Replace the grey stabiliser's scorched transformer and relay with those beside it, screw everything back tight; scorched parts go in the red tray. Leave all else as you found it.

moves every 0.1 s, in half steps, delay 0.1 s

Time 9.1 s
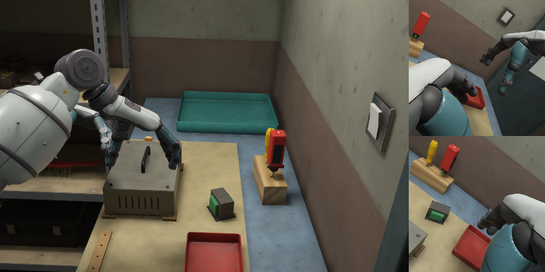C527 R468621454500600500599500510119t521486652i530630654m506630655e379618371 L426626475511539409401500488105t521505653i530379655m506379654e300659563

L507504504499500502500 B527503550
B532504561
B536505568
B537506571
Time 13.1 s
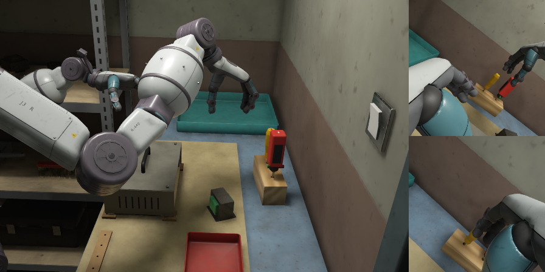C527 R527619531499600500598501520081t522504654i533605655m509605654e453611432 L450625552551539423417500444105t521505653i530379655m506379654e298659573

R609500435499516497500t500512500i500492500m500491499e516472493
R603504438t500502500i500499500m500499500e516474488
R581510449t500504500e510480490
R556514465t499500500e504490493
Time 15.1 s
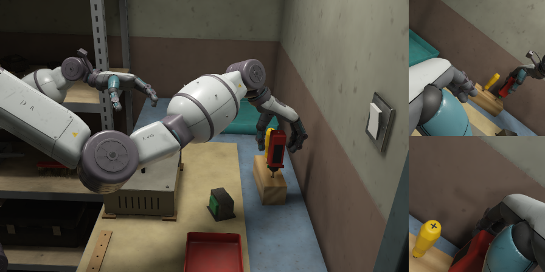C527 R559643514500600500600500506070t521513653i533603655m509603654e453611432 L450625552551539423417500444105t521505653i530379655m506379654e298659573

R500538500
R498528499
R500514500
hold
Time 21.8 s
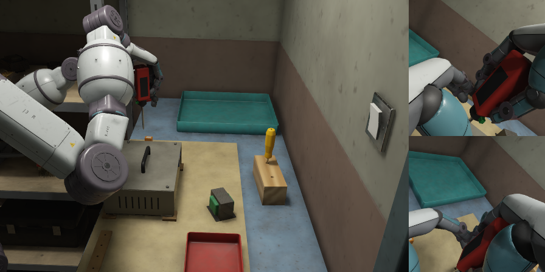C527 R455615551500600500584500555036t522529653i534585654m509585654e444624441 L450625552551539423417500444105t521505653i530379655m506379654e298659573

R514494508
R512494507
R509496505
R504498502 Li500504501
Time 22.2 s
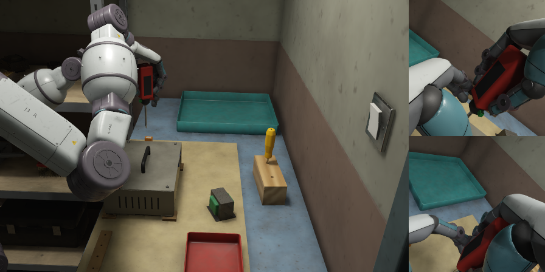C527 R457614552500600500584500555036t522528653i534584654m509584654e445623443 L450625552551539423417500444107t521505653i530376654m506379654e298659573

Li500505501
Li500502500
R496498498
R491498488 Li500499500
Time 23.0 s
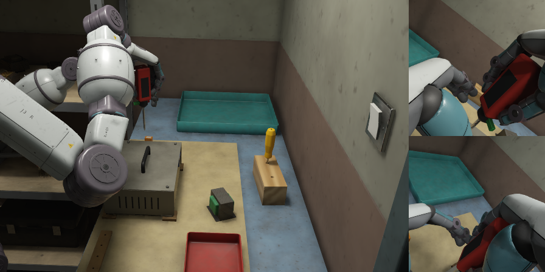C527 R456614547501600500584499555036t522528653i534584654m509585654e445623437 L450625552551539423417500444105t521505653i530379655m506379654e298659573

R565510465500520500500e499496468
R583516502499532502500e505498512
R586522534500538500500e507500550 L498500504
R571524541500534500500e506502556 L484506505
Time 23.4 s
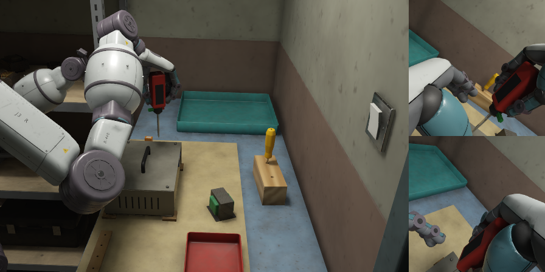C527 R471617541500600501592500540036t522528653i534584654m509585654e444622431 L450625551551539424417500444105t521505653i530379655m506379654e298659573

R552518531498526499500 L465510506
R528514515499516497500 L442514502500498500500
R511516506 L430520503500496500500
R499510502 L452514501
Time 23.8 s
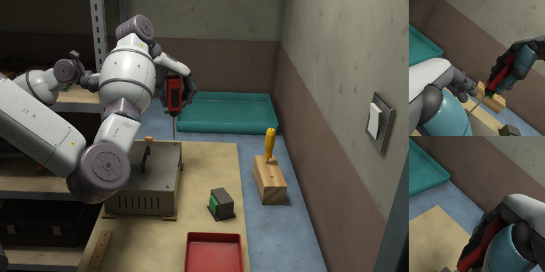C527 R480621547500600500597500524036t522528653i534584654m509585654e445623440 L443628553552539424417500444105t521505653i530379655m506379654e290659572

hold
hold
R504502502 L504502502
L500500500
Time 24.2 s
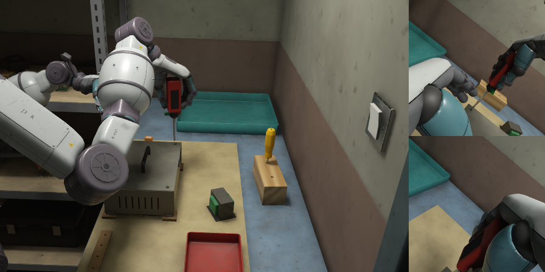C527 R480623547501600500597499524036t522528653i534584654m509585654e444623440 L437629553553539424418500443105t521505653i530379655m506379654e283659571

Rt505535489
L496498498
R498496499
R498496499
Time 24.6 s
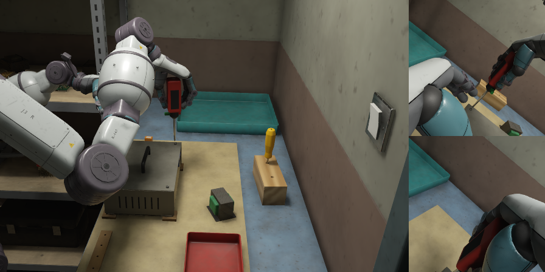C527 R480623547501600500597499524036t523528653i534585654m509584654e445623440 L437629553553539424418500443105t521505653i530379655m506379654e282659572

L500500500
hold
hold
R504502500500496500500 L464516503500498500500
R508506498499494502500 L428532506500496500500
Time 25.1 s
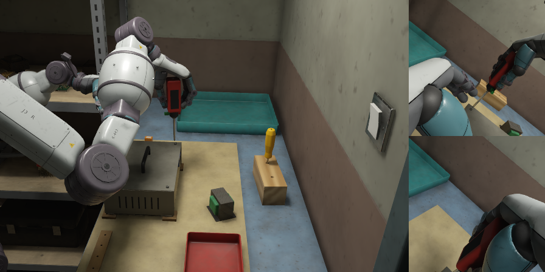C527 R480623547501600500597499524036t523528653i534585654m509584654e445623440 L437629553552539424418500443105t521505653i530379655m506379654e282659572

R505506496 L415542506500496500500
R498500499 L419544506
R500504500 L425552504500498500500
R502508501 L430558507498496499500
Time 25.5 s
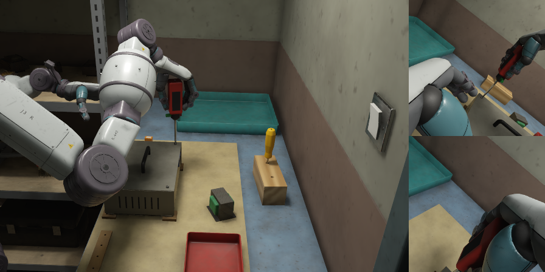C527 R481624546500600500596500527036t523528653i534585654m509584654e444623438 L420637554554539426419500441105t521505653i530379655m506379654e261655569

R500508500 L435558505
R498508499 L441554504500498500500
R500512500 L454542504
R500516500500500500500 L471530502
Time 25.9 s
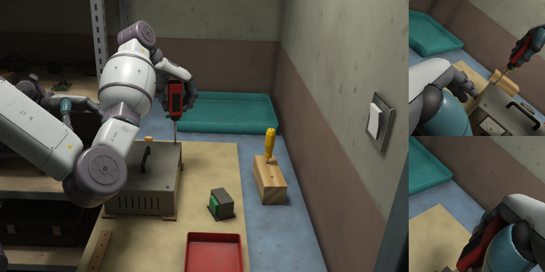C527 R481625546500600500596500526036t523528653i534585654m509584654e444624438 L408648555556539427421500439105t521505653i530379655m506379654e241647568

R502520501 L487516502
R503522499
Rt502535489
R502524501
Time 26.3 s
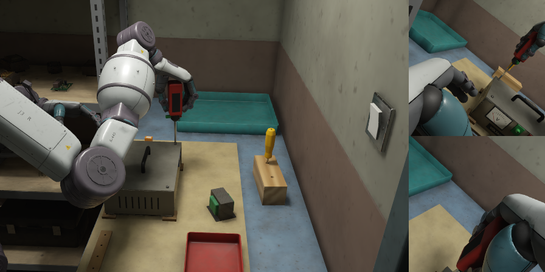C527 R481625546500600501596500526036t523529653i534585654m509584654e443624437 L401654556557539427421500438105t521505653i530379655m506379654e236644569

hold
hold
hold
hold
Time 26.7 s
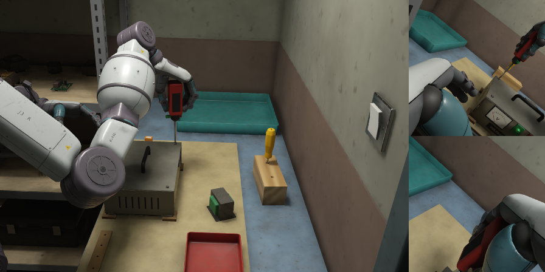C527 R481625546500600501596500526036t523529653i534585654m509584654e444624438 L401654556557539427421500439105t521505653i530379655m506379654e236644570

hold
hold
hold
hold
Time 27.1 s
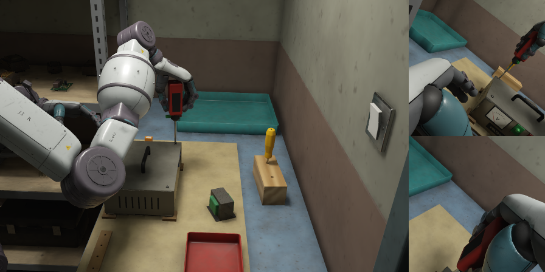C527 R481625546500600501596500526036t523529653i534584654m509584654e444624438 L401654556557539427421500439105t521505653i530379655m506379654e236644570

hold
hold
R500526500
hold
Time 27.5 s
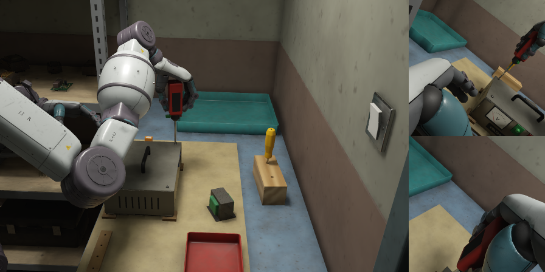C527 R481625546500600501596500526036t523529653i534584654m509584654e444624438 L401654556557539427421500439105t521505653i530379655m506379654e236644570

R502526501
hold
hold
hold
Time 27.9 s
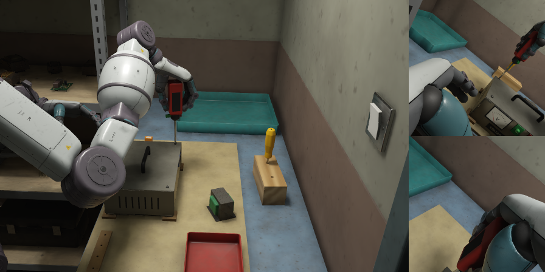C527 R481625546500600501596500526036t523529653i534584654m509584654e444624438 L401653556557539427421500439105t521505653i530379655m506379654e236644570

hold
hold
hold
hold
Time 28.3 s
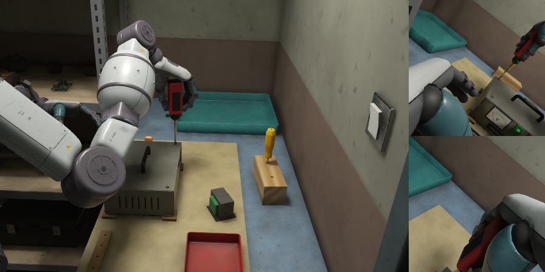C527 R481625546500600501596500526036t523529653i534584654m509584654e444624438 L401653556557539427421500439105t521505653i530379655m506379654e236644570

hold
hold
hold
hold
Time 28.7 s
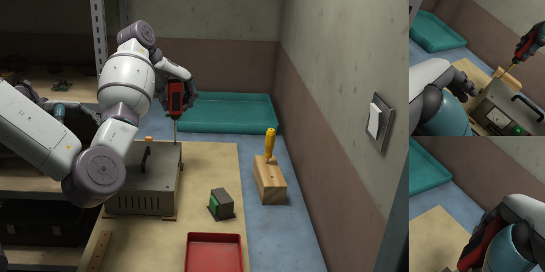C527 R481625546500600501596500526036t523529653i534584654m509584654e444624438 L401653556557539427421500439105t521505653i530379655m506379654e236644570

R502522501
R500516500
R500512500
R502510501
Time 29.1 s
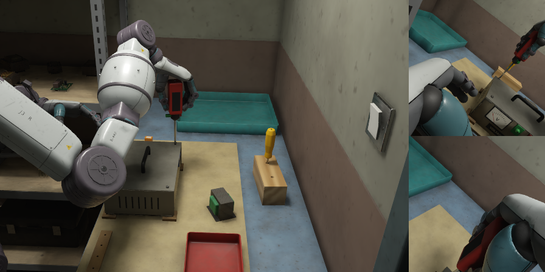C527 R481625546500600501596500526036t523528653i534584654m509584654e444624438 L401653556557539427421500439105t521505653i530379655m506379654e236644570

hold
R500510500
hold
hold
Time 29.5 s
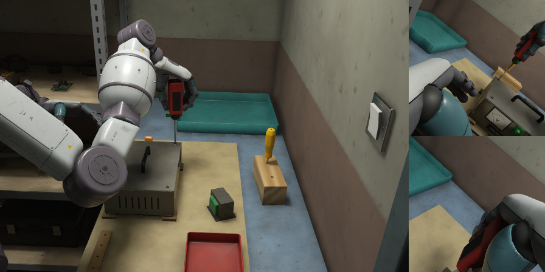C527 R481624547500600500596500526036t523528653i534584654m509584654e444624438 L402653556557539427421500439105t521505653i530379655m506379654e236644570

hold
L500504500
L503508499
hold
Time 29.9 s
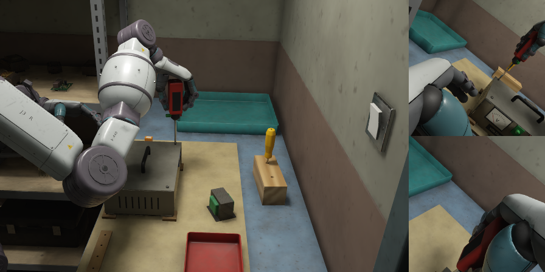C527 R481624547500600500596500526036t523528653i534584654m509584654e444624438 L402653556557539427421500439105t521505653i530379655m506379654e236644570

hold
hold
hold
hold
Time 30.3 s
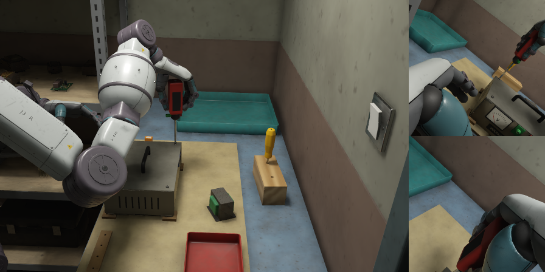C527 R481624547500600500596500526036t523528653i534584654m509584654e444624438 L402654556557539427421500439105t521505653i530379655m506379654e237644570

hold
hold
hold
hold
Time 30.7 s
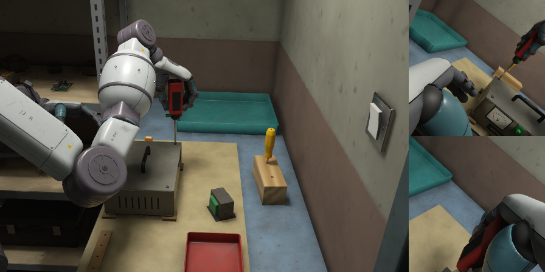C527 R481624547500600500596500526036t523528653i534584654m509584654e444624438 L402654556557539427421500439105t521505653i530379655m506379654e237644570

R500506500
R498502499
R500496500
R500490500
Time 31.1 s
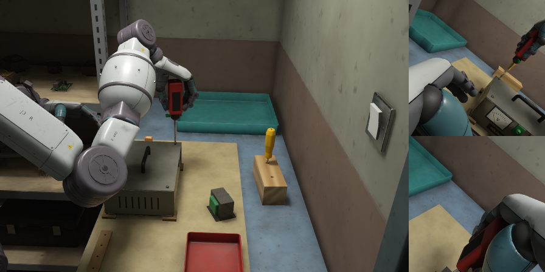C527 R481624546500600500596500526036t523528653i534584654m509584654e444624438 L402654556557539427421500439105t521505653i530379655m506379654e237644570

R497478501
R490470501
R468476501500492500500e505494498
R441490499500484500500e499502490
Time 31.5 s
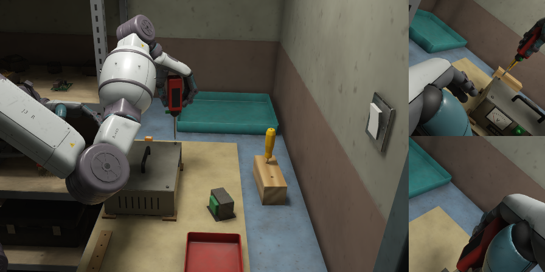C527 R481620547500600500596500527036t523528653i534585654m509584654e445622440 L402654556557539427421500439105t521505653i530379655m506379654e237644570

R413498500500478500500e489512487
R394500501500472500500e485516490
R387500502499470502500e483518493
R390504501499472502500e483518498
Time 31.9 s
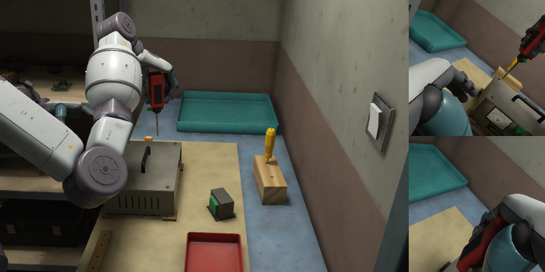C527 R463619547501600501591499541036t523528653i534585654m509584654e444624437 L402654556557539427421500439105t521505653i530379655m506379654e237644570

R410504501499476502500e487514499
R436508501499482502500e489512499 L500502500
R465514501e490510497
R486518501
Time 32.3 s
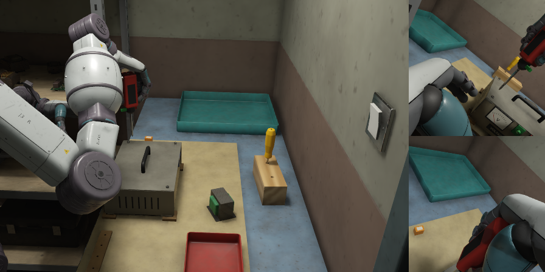C527 R444620547501600500582499557036t523528653i534585654m509584654e441627437 L402654556557539427421500439105t521505653i530379655m506379654e237644570

hold
hold
R500498500
hold
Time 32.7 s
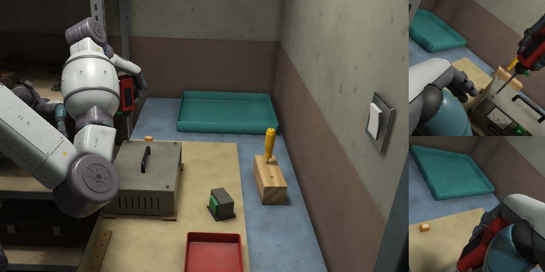C527 R442622547500600500582500558036t523528653i534585654m509584654e439629436 L402654556557539427421500439105t521505653i530379655m506379654e237644570

hold
hold
R500502500
R502502501 L498498499
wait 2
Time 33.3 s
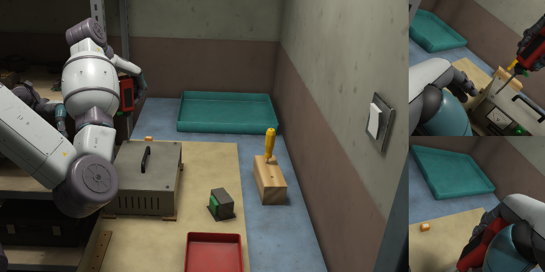C527 R442623547500600500582500558036t523528653i534585654m509584654e439629436 L402654556557539427421500439105t521505653i530379655m506379654e237644570

hold
R500504500
R500508500
R498508499
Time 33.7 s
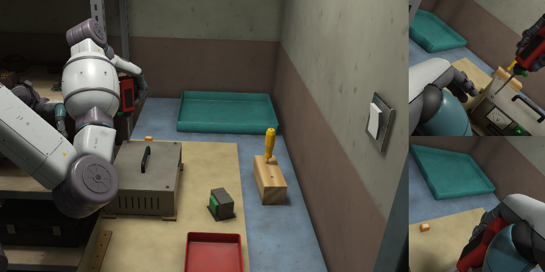C527 R442624547500600500582500558036t523528653i534585654m509584654e439629436 L402654556557539427421500439105t521505653i530379655m506379654e237644569

R498504499
R500504500
R500506500
R500510500
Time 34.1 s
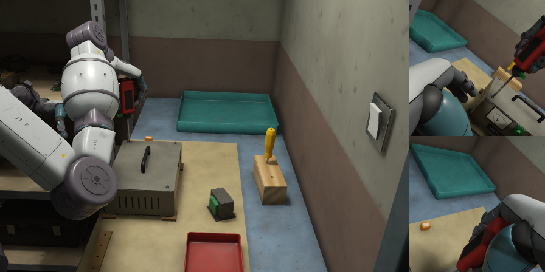C527 R442625547500600500582500558036t523528653i534585654m509584654e438629435 L402654556557539427421500439105t521505653i530379655m506379654e237644570

R500514500
R500518500
R500522500
R500526500
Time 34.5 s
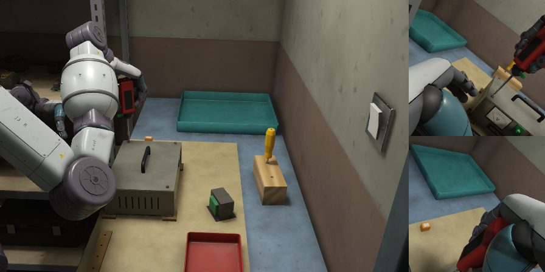C527 R442625547500600501582499557036t523528653i534584654m509584654e438629435 L402654556557539427421500439105t521505653i530379655m506379654e237644570

R500528500
R502530501
hold
hold
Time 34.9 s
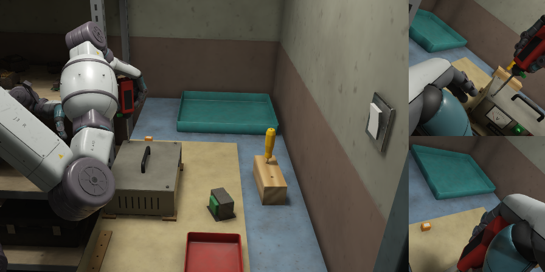C527 R442625547500600501582499557035t522528653i534584654m509584654e438630434 L401654555557539427421500439105t521505653i530379655m506379654e237644569

hold
L505498503
hold
hold
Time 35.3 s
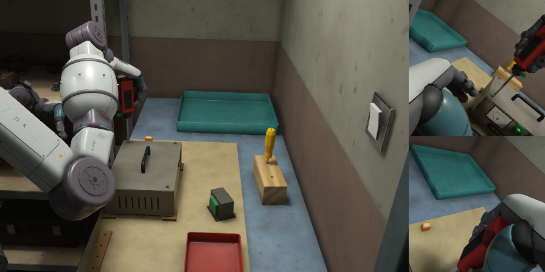C527 R442625547500600501582499557035t522528653i534584654m509584653e438630435 L402654555557539427421500439105t521505653i530379655m506379654e237644570

R502532501
hold
hold
hold
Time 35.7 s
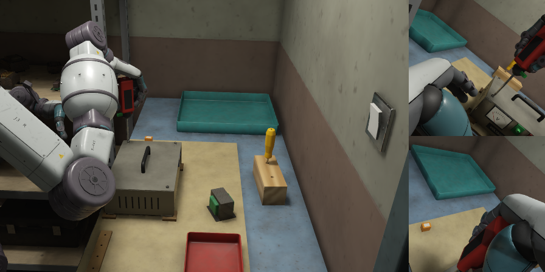C527 R442625547500600501582499557035t522528653i534584654m509584653e438630435 L402654556557539427421500439105t521505653i530379655m506379654e237644570

hold
hold
hold
hold
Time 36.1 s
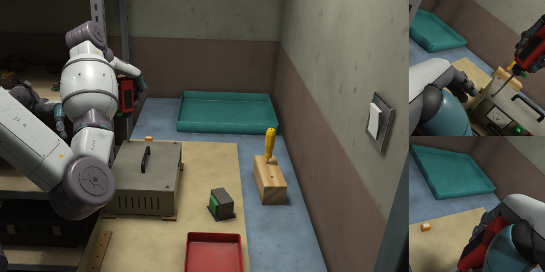C527 R442624547500600501582499557035t522528653i534584654m509584653e438630435 L402654556557539427421500439105t521505653i530379655m506379654e237644570

R502532501
hold
hold
hold
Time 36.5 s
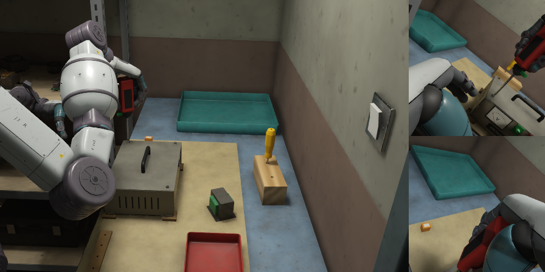C527 R442624547500600501582499557035t522528653i534584654m509584654e438630435 L402654556557539427421500439105t521505653i530379655m506379654e237644570

hold
hold
hold
hold
